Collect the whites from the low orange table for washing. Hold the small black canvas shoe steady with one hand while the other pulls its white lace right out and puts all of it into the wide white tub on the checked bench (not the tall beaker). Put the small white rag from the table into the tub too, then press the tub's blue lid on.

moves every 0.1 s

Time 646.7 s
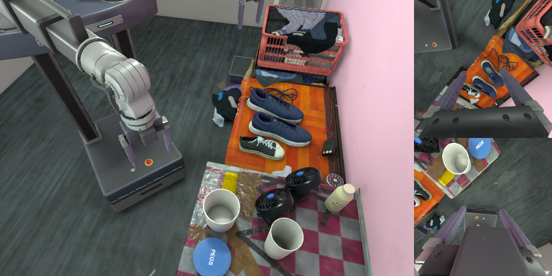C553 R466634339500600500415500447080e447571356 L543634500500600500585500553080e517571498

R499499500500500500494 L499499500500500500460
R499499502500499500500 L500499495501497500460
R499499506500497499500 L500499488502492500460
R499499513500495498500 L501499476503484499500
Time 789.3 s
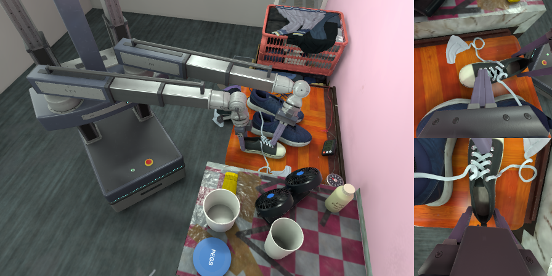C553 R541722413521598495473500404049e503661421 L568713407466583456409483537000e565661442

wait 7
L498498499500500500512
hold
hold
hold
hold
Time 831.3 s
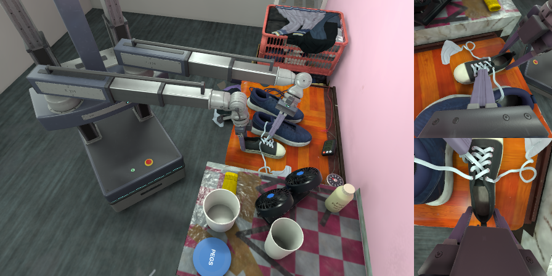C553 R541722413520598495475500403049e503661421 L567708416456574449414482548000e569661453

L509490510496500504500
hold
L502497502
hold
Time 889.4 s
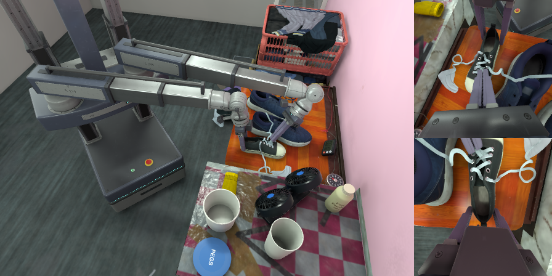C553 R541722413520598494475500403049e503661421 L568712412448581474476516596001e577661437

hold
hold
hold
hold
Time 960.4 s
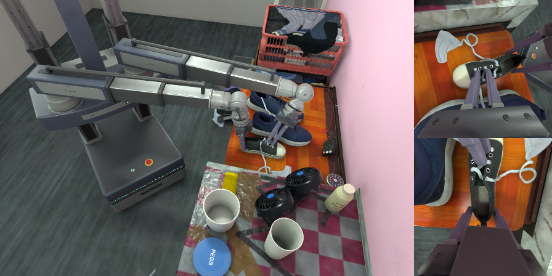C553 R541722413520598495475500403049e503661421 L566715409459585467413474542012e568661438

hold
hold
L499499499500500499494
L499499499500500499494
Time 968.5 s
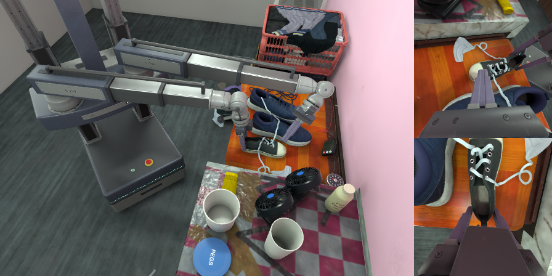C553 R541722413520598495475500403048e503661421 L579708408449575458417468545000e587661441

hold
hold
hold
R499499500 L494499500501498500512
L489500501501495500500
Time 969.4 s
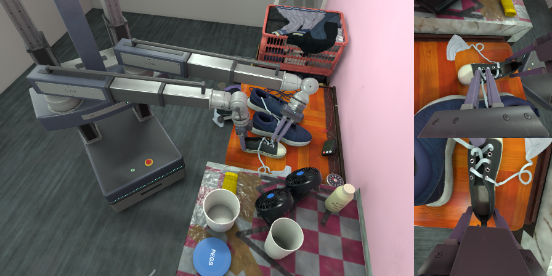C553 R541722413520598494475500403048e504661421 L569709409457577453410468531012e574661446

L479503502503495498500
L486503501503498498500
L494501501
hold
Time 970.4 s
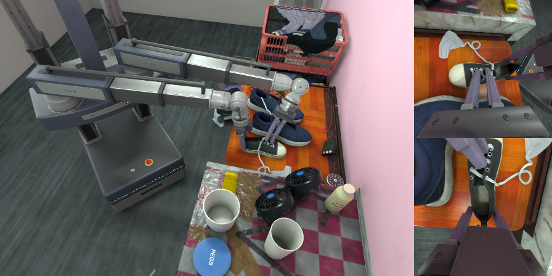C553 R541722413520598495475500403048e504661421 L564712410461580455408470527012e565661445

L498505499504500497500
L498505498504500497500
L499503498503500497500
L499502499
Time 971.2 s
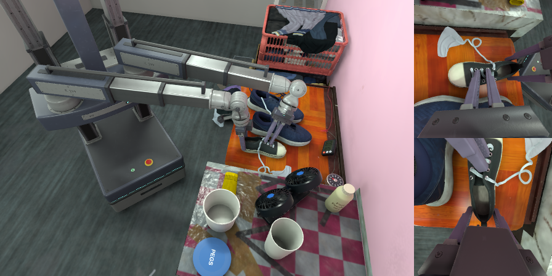C553 R541722413520598495475500403048e504661421 L564714409464584459407472525012e563661443

L500501500501500498487
hold
hold
hold
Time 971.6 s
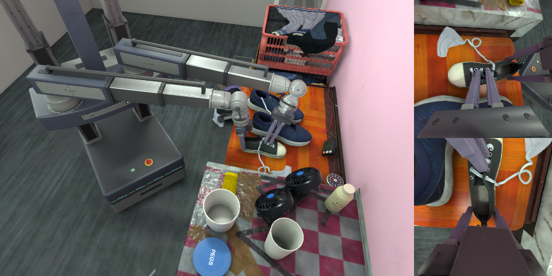C553 R541722413520598494475500403048e504661421 L563713409463584459408472526007e562661443

hold
hold
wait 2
L503501498500499498500
L503499497499499499500
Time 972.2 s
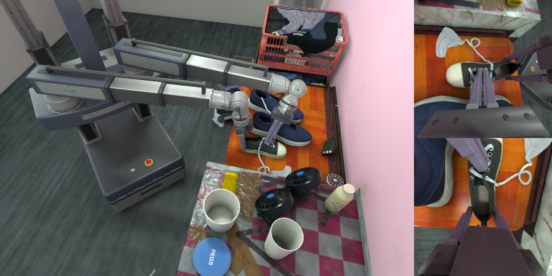C553 R541722413520598494475500403048e504661421 L563713410463583459408471526001e562661443

R498499500 L502497496498499501500
L501494495497500502500
L500492493496500502500
L499492491496500502500
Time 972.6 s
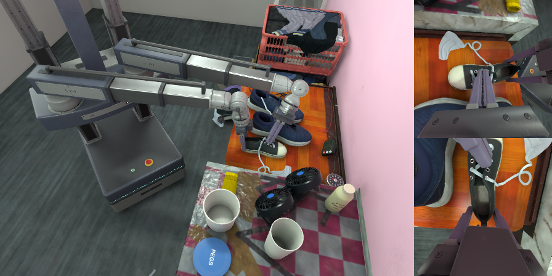C553 R541722413520598494475500403048e504661421 L564712408461581456408470527001e564661443

L499494490497500502500
L500496490
L500497494
hold
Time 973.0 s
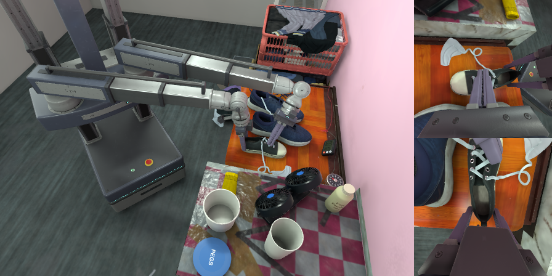C553 R541722413520598494475500403048e504661421 L564711404459579454409469528001e565661441

hold
hold
L500498499
L500498498
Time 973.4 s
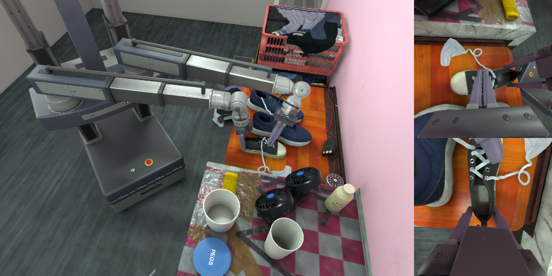C553 R541722413520598494475500403048e504661421 L564711404459579454409469528001e565661441

L499498497
L499498497
hold
hold
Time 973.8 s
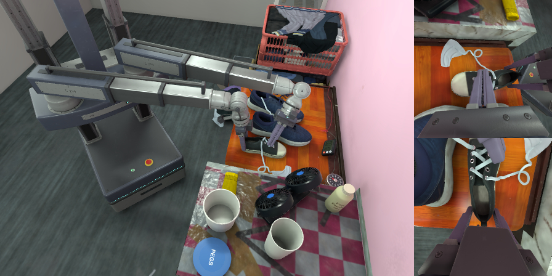C553 R541722413520598495475500403048e504661421 L564711403459579454409469528001e565661441

hold
L499499499500500500511
hold
hold
L500498500
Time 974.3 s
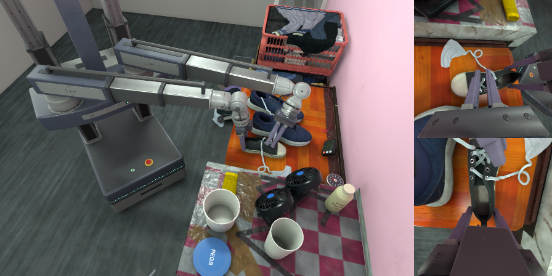C553 R541722413520598495475500403048e504661421 L564711403459579454409469527012e565661440

hold
hold
hold
hold
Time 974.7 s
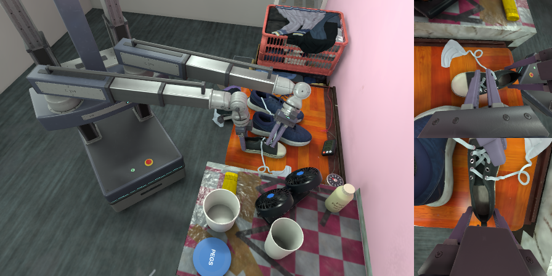C553 R541722413520598494475500403048e503661421 L564711403459579454409469528012e566661440

L500496501499500501508
L500494502497500502500
L500492509497500503500
L499492516497500503500
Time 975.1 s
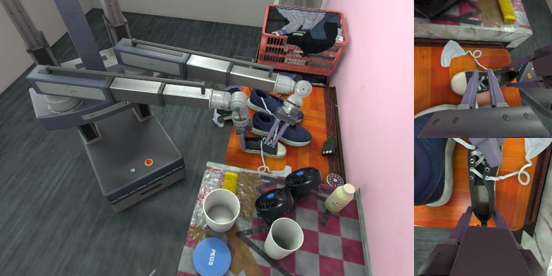C553 R541722413520598495475500403048e503661421 L564709405457576451410467528020e567661443

L499495518
L499497516
L499499510
hold
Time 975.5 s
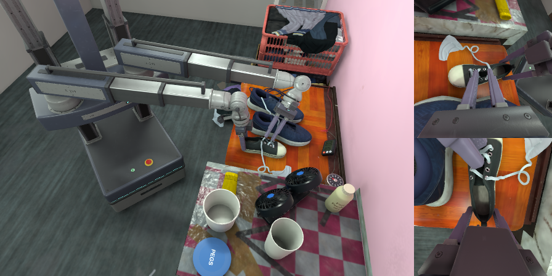C553 R541722413520598495475500403048e503661421 L564708411456575450410467529020e567661449

hold
hold
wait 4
L503500496500499499492
L507501491500498498500
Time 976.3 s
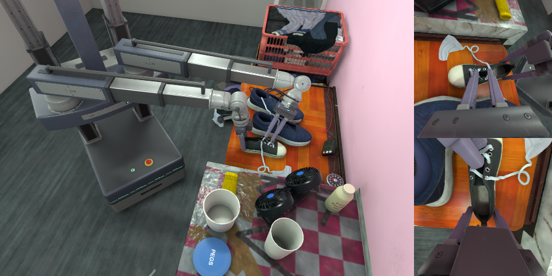C553 R541722413520598495475500403048e503661421 L564708410457575450410467529020e567661449

L511503487501497497500
L512504487502497496500
L510504490503497496500
L505503495
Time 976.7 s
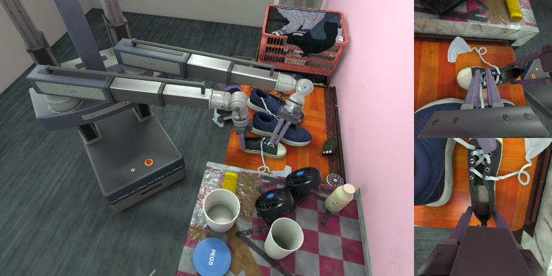C553 R541722413520598495475500403048e503661421 L569710406462578450408470524012e568661444

L502501498
L500500499501500499500
hold
hold
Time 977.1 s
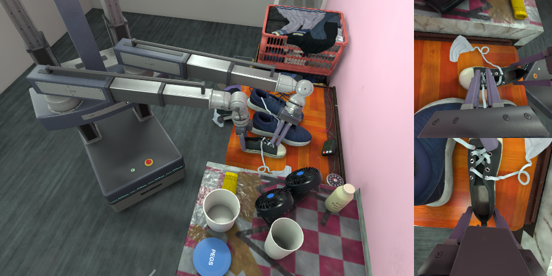C553 R541722413520598495475500403048e503661421 L569711405463579452407471523012e568661443

L499498500
hold
L499500500501500499500
L499502500502500498500
L498503499503500498500
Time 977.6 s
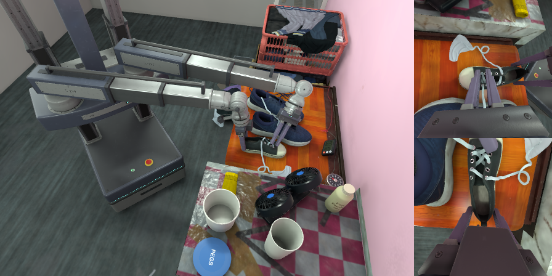C553 R541722413520598495475500403048e503661421 L569712405464581453407472523012e568661443

L498504499504500497500
L499504498504500497500
L499504499504500497500
L499502499
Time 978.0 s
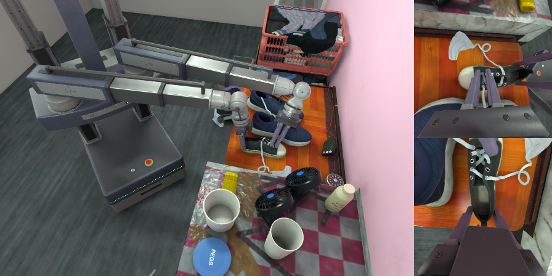C553 R541722413520598495475500403048e503661421 L569714405467584457406474521012e566661440

L499501500502500499500
hold
hold
hold
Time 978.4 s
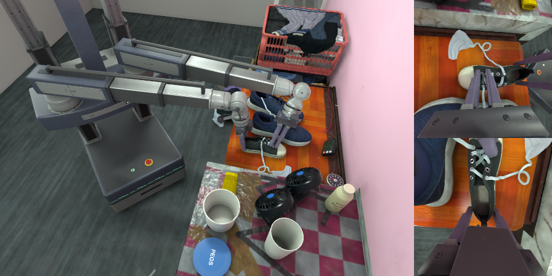C553 R541722413520598495475500403048e503661421 L569714405468585458406474521012e565661439

L499498499500500499488
hold
hold
L499498500500500500500
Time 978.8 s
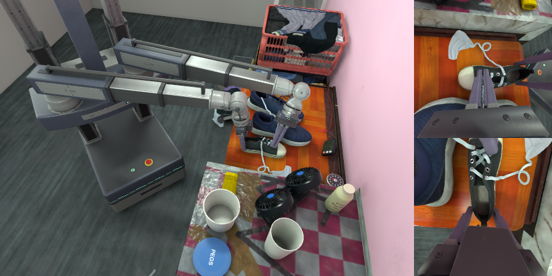C553 R541722413520598495475500403048e503661421 L569714405468585458406475521001e565661439

hold
hold
hold
hold
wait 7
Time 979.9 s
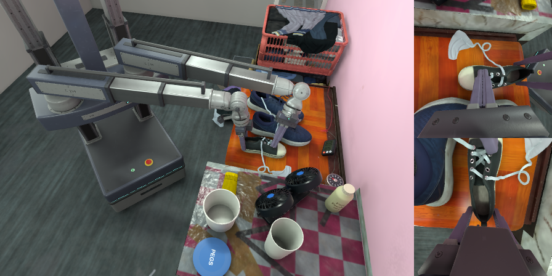C553 R541722413520598495475500403048e503661421 L569714405468585458406475521000e565661440

L500497501499500501500
L500495503497500502500
L500492508496500503500
L500491514495500503500
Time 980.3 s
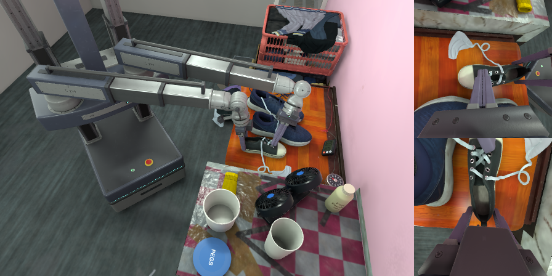C553 R541722413520598495475500403048e503661421 L569713407466582454406473522000e566661442

L501491518495500503500
L501491519496500503500
L500492517497500503500
L499494514498501502500
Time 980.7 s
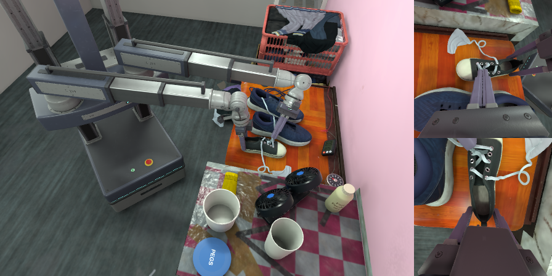C553 R541722413520598495475500403048e503661421 L569710414462578450407471524000e568661451

L499496508499500501500
hold
L500498500500500500500
hold
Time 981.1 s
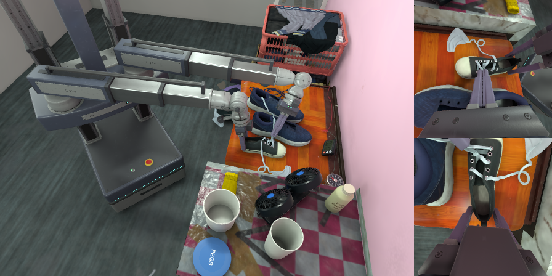C553 R541722413520598495475500403048e503661421 L569710415462577449408470524000e569661453

hold
hold
hold
hold
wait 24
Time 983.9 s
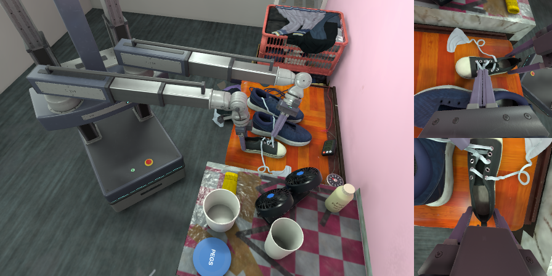C553 R541722413520598495475500403048e503661421 L570710415462577449408470524000e569661453

hold
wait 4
L499497504499500501500
L500495508498500501500
L500494511498500502500
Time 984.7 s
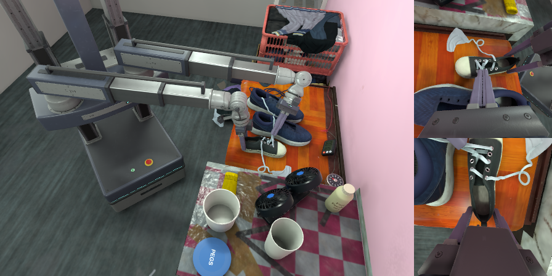C553 R541722414521598495476500403048e503661421 L570709417461576448408470525000e569661454

L500494511498500502500
hold
hold
hold
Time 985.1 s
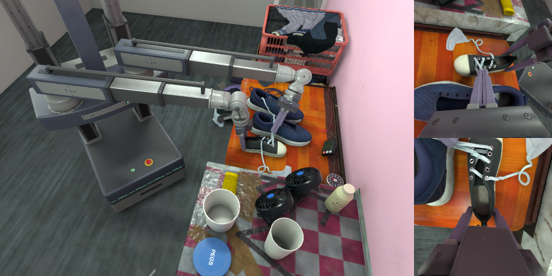C553 R541722414521598495476500403048e503661421 L570708419460574447408469525000e570661458

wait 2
L500499500
L500499499
hold
L500499498
hold
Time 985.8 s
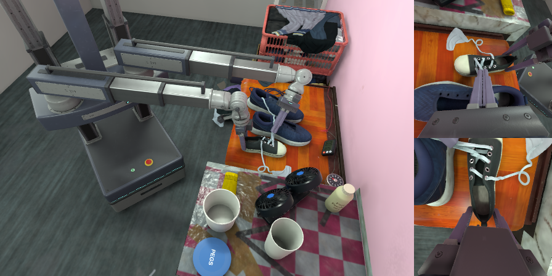C553 R541722414520598495476500403048e503661421 L570708419460575447408468525000e570661457

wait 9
L499499500500500500512
hold
hold
hold
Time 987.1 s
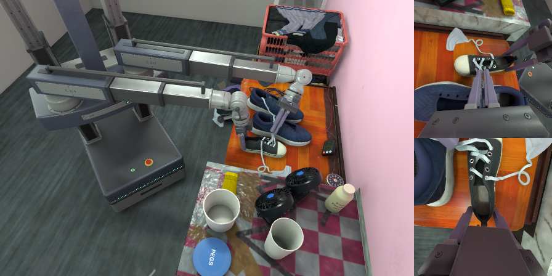C553 R541722414520598495475500403048e504661421 L570708418460575447408468525008e570661457

hold
hold
hold
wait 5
L501496500498500501510
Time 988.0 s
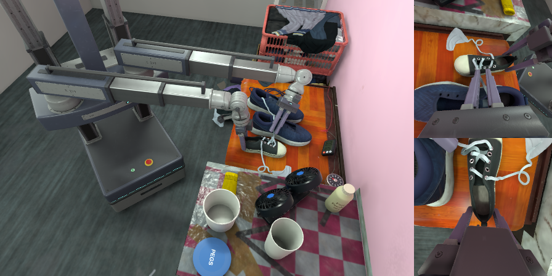C553 R541722414520598495475500403048e504661421 L570708418460575447409468525012e570661457

L502492501496500502500
L503488499494500504500
L503486494494500505500
L501489481495500504500
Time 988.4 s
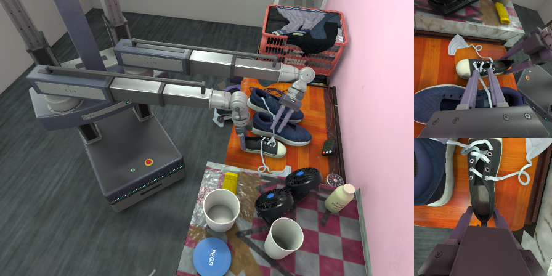C553 R541722414520598495475500403048e504661421 L571704417456568442410466528022e573661459

L499494470
L497497468
L498498476
L499499487
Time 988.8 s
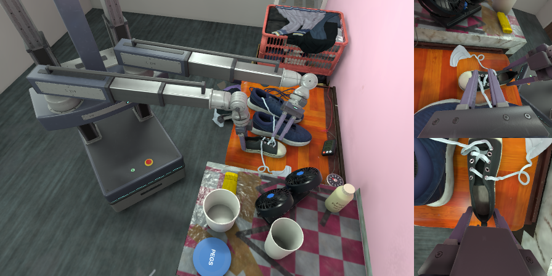C553 R541722414520598495475500403048e504661421 L570703407455567441411465528022e574661451

hold
hold
hold
hold
L500502500502500498490
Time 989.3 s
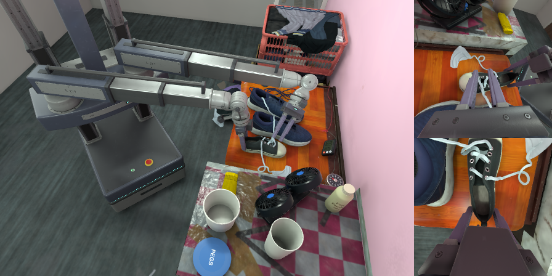C553 R541722414520598495475500403048e504661421 L570703406455567441410465528022e574661449

L500507500504501496500
L500512500507502494500
L501516500509502492500
L501516499509501491500
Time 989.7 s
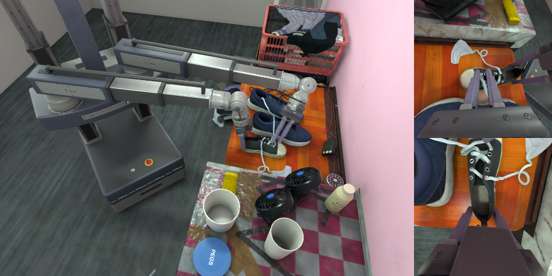C553 R541722414520598495475500403048e504661421 L571709406460576449408471527011e572661446

L500514499508501492500
L500511499507500494500
L499509498507500495500
L499506498505500496500
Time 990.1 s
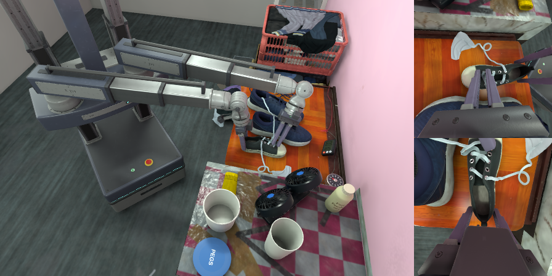C553 R541722414520598495475500403048e504661421 L571714405467584456406476525012e568661441

L499503499503500497500
L499501500
hold
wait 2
L500499500500500500488
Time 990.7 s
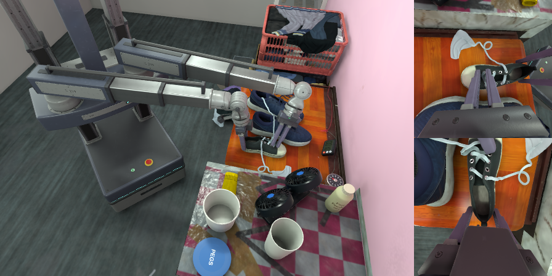C553 R541722414520598495475500403048e504661421 L571714405468585458406477524012e566661440

hold
hold
hold
hold
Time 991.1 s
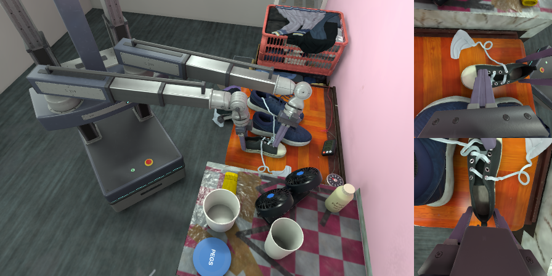C553 R541722414520598495475500403048e504661421 L571715406469585458406477524000e567661440

hold
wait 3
L499496501498500502500
L499492504496500503500
L500489512494500505500
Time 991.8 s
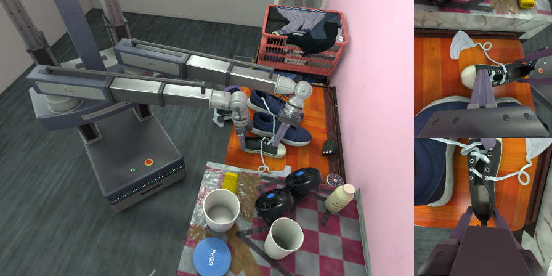C553 R541722414520598495475500403048e504661421 L571713406467583456406476525000e567661442

L501486519492500506500
L502485525492500506500
L502485529492500506500
L502486531493500505500
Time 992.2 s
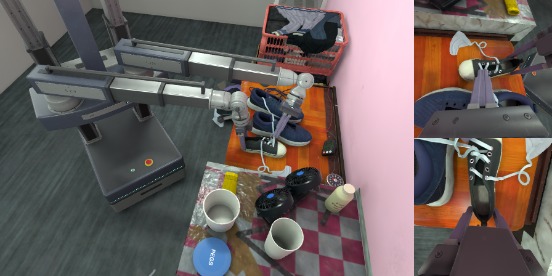C553 R541722414520598495476500403048e503661421 L571708415461575447408471527000e571661454

L502487530494500505500
L501489526495501504500
L501491520497501503500
L500494511
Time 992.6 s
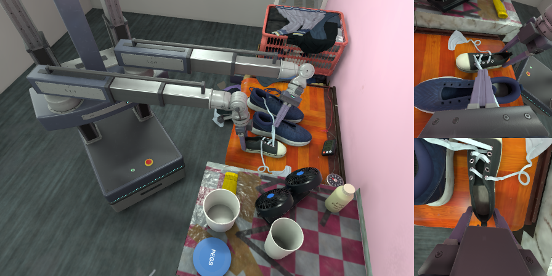C553 R541722414520598495476500403048e503661421 L572705425456569442410468530000e575661465

L500497505
L499498500500500500500
hold
hold
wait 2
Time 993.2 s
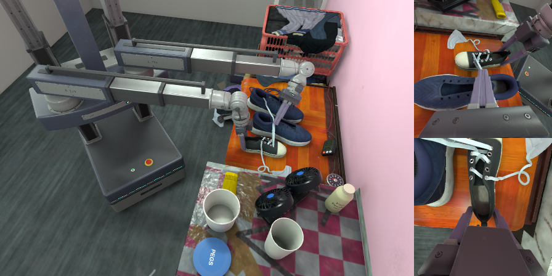C553 R541722414520598495475500403048e504661421 L572704427456568442410468530000e575661467

L504499499
L509499500
L512499500
L511499500
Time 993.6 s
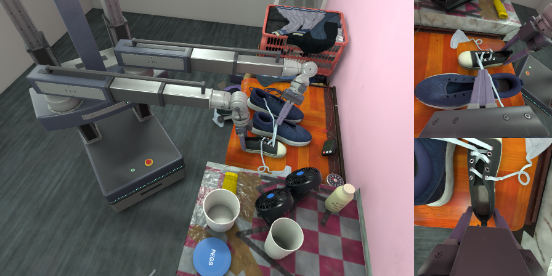C553 R541722414520598495475500403048e504661421 L576704427456568442410468530000e578661467

L507499500501500499500
L503499500
L500499500
hold
hold
L499499500500500500512
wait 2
